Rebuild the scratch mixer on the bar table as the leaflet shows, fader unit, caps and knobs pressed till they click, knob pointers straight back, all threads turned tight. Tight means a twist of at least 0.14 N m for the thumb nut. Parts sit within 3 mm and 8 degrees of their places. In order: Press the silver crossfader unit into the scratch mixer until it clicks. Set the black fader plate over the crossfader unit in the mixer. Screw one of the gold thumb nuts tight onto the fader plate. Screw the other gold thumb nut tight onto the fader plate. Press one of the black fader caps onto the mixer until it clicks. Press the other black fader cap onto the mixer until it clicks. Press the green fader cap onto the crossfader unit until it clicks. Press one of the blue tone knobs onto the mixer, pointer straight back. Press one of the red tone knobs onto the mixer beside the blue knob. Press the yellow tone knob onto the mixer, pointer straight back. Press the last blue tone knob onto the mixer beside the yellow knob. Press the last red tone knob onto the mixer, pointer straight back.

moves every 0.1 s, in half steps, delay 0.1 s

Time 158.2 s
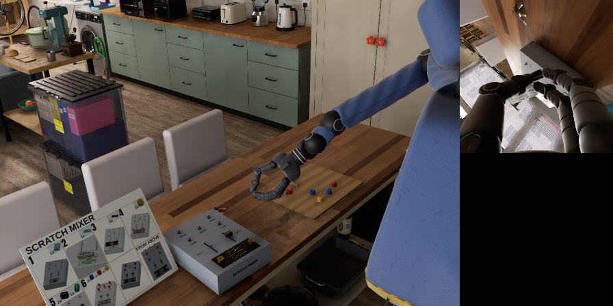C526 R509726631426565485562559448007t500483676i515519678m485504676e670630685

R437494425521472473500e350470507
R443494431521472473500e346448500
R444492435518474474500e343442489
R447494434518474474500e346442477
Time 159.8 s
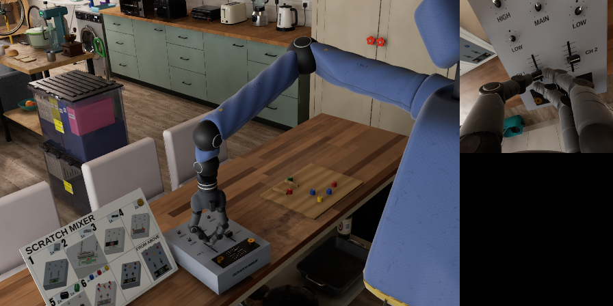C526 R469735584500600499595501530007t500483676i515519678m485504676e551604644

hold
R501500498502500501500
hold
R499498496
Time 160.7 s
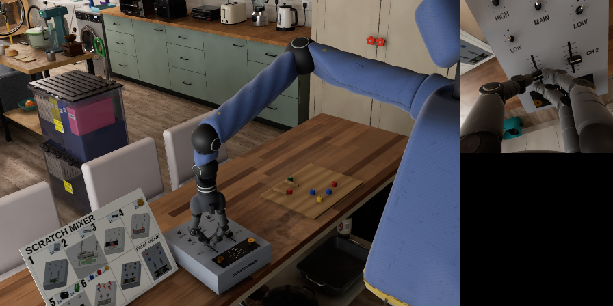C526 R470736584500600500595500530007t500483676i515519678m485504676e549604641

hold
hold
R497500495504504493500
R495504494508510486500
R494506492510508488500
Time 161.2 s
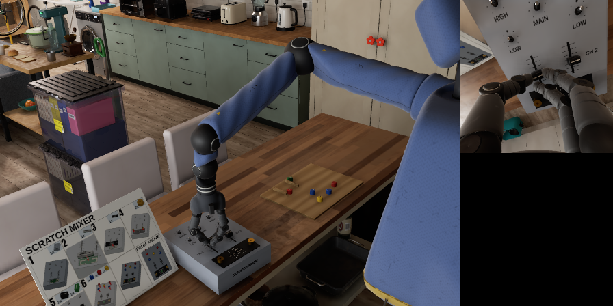C526 R469737584503600502596496528007t500483676i515519678m485504676e545604637

R497506495
R501506498
R502506499
R501506498
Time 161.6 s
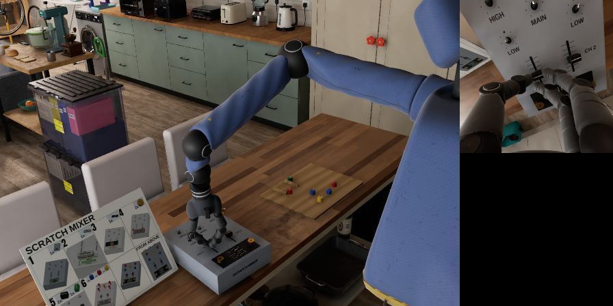C526 R469738584507600505596492525007t500483676i515519678m485504676e543605635

R499506498
R499504496
hold
hold
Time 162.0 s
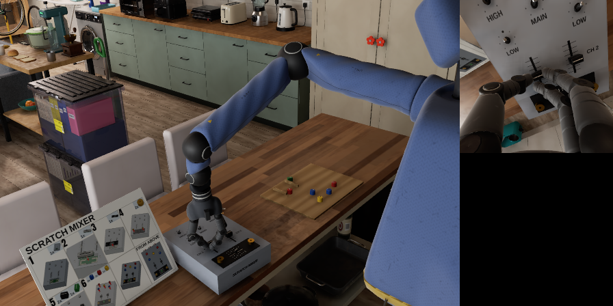C526 R469740584507600505596492525007t500483676i515520678m485504676e542606635

R501500498
R501504498t500510496i500486495m500496498
R501506496t500517492i500480492m500491495
R501508496t500518492m500491495
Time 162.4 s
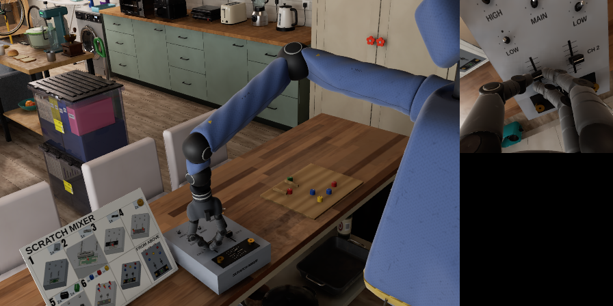C526 R469740584507600505596492525006t500483676i515519678m485503676e542606635

R501510498i500479492
R501510498t500516494
Rt500515494
hold
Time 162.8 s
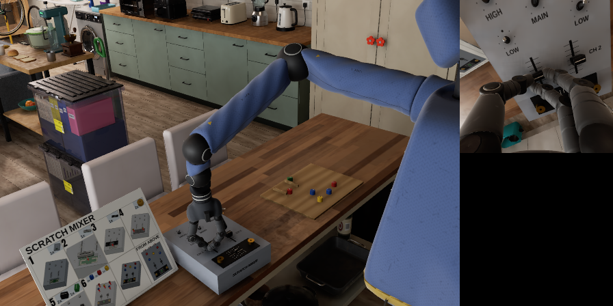C526 R469741584507600505596492525001t500485675i515520678m485498673e542607634

hold
Rt500508497i500488496m500498499
R503502497t500500501i500499500m500499500
Rt500498500i500501500m500502500
R502500499t500497500i500502500m500503500
Rt500497499i500503500m500505500
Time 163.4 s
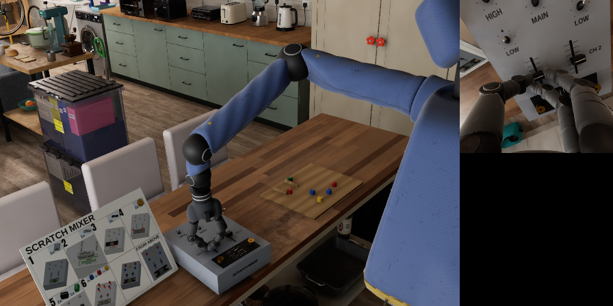C526 R469741584507600505596492525006t500482675i515522679m485499673e542607635

R501494496t500497500i500504500
R501478496t500497500i500502500
R501460496499500502500t500498500i500499500m500504501
R503448497496500507500t500499500i500497499m500514503
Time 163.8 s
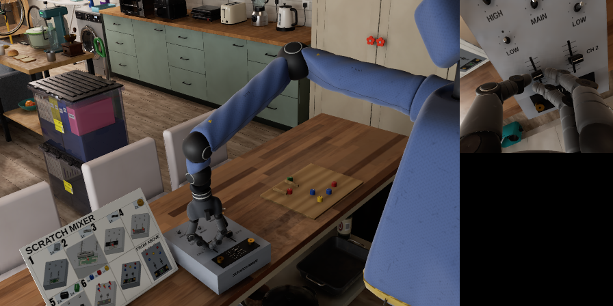C526 R469738584507600505596492525012t500479675i515525679m485503673e543606635

R504448501492500514500t500499501m500515504e546474543
R509454511487502523500m500513503e574474568
R515460519480504532500t500499501i500499500m500508502e602490591
R524470530480506534500
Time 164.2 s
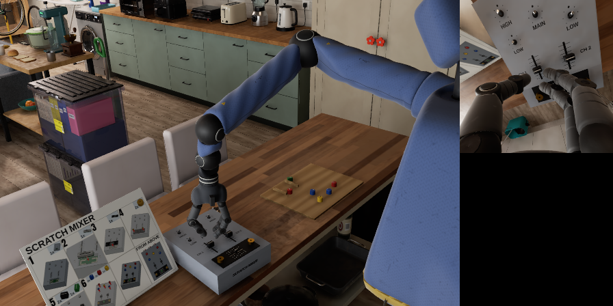C526 R470728585493600498597507524019t500478676i515522678m485518677e553599644

R531484543482508532500m500503501
R535492550482510532500
R538494555485510531500
R542496561487512530500
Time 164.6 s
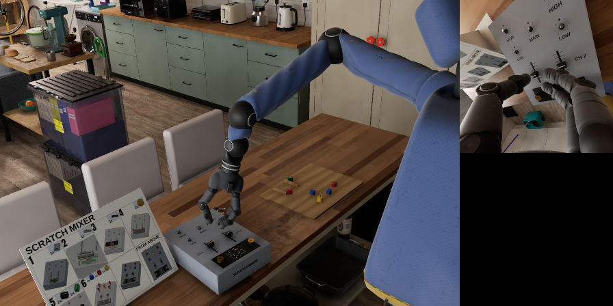C526 R477725597467593485592535514021t500478676i515522678m485521678e586606670

R544500563487512530500e650556565
R545502566487512530500e658560558
R547502566487512530500e662562546
R546502568486514531500e659564535
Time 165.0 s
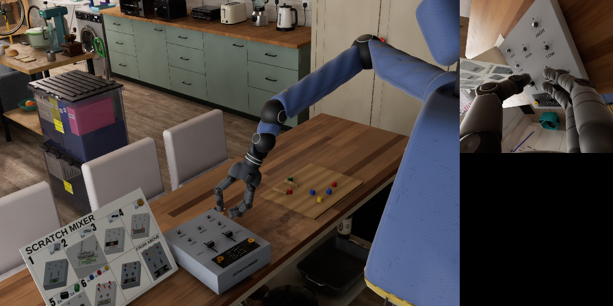C526 R486725611446582481584555502021t500478676i515522678m485521678e618617682

R547504568488514532500
R549498575490514533500
R552502578490516533500
R558502584493516529500e650550493
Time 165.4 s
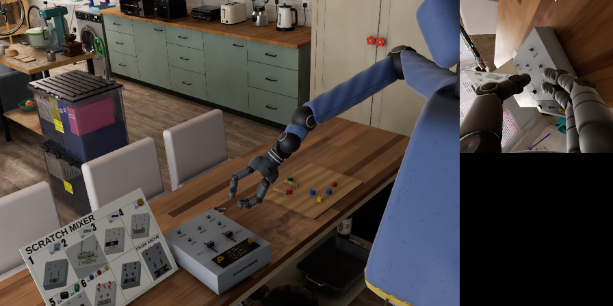C526 R495725626430569482571570489021t500478676i515522678m485521678e643627686

R565502597496518522500e638534485
R567500605496520513500e620516482
R568500608498522508500e606506479
R569500606499522502500e592498479
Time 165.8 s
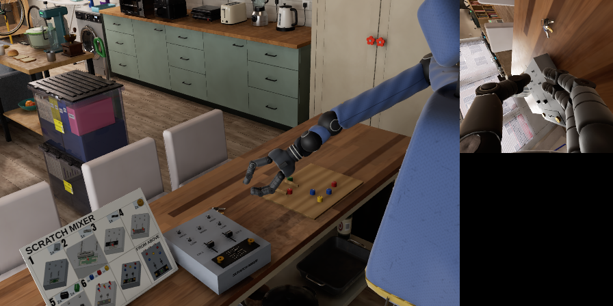C526 R510725651419558492558578476021t500478676i515522678m485521678e678634683

R569498606501522498500e583492479
R567498605498522491500e568488481
R567496605497522480500e541470487
R562498606497522468500
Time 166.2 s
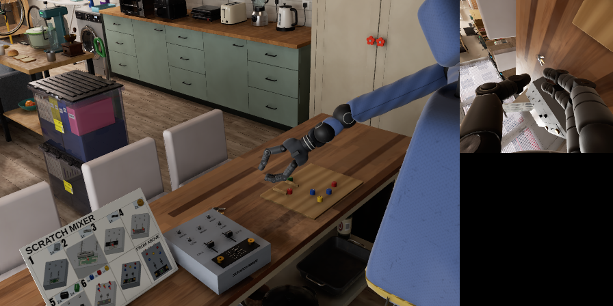C526 R523726673421561503557575467021t500478676i515522678m485521678e690632680

R560502608494522458500
R560512608491522453500
R562526608490522451500e440464518
R559538603488522450500
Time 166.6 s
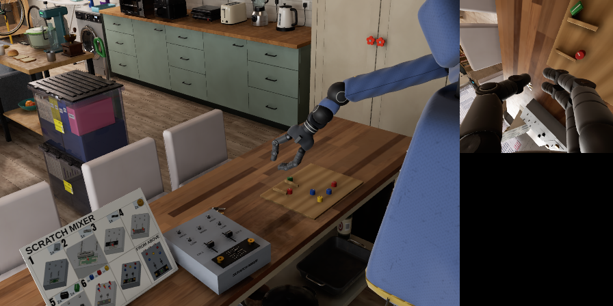C526 R537729697443582510570555454021t500478676i515522678m485521678e690624680

R553546597488520450500
R544554582486518450500e380482525
R530554561486514450500
R516550538488508455500
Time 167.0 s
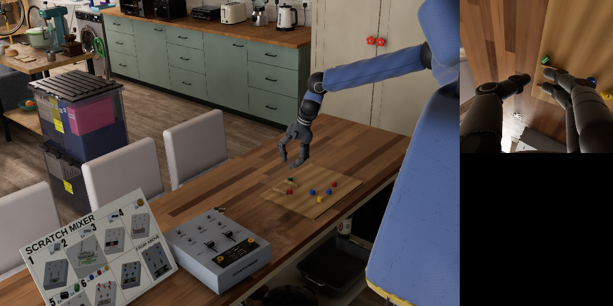C526 R550742719480598505577519439021t500478676i515522678m485521678e665619685

R504544516491504462500
R499536502493502473500
R497524495498500485500
R501514496
